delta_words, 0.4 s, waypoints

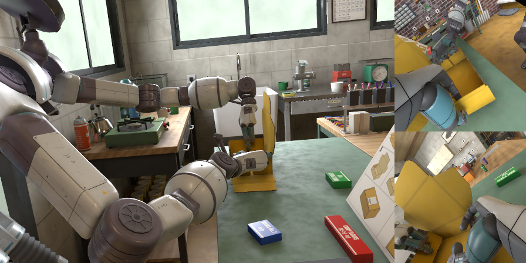R 158 397 1208, 5 26 96, 100 5 -7, 18, tips 29 29 133, 29 82 134, 9 54 91. L 176 408 1416, 1 100 0, 5 0 100, 8, tips 22 -41 152, 23 -85 155, 9 -54 87. Base. Camera 1280, -2 23 97, 100 9 0

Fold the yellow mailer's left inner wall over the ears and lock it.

R right 5 down 21 near 2 tipaway 1 tipleft 2 open 3t496500501i497505500m500500500 L right 3 down 17 away 3 tipaway 0 close 4t500500499i500507498m500500500 B500500500
